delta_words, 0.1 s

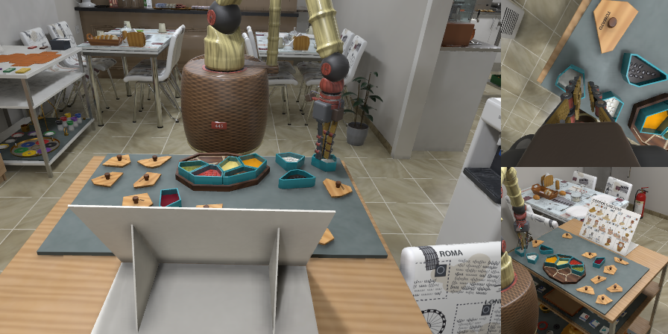R 248 524 1055, -1 100 1, -76 0 -65, 15. Base. Camera 599, 1 48 87, 100 -3 0

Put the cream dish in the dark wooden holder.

R down 2 tipaway 0 B500500500
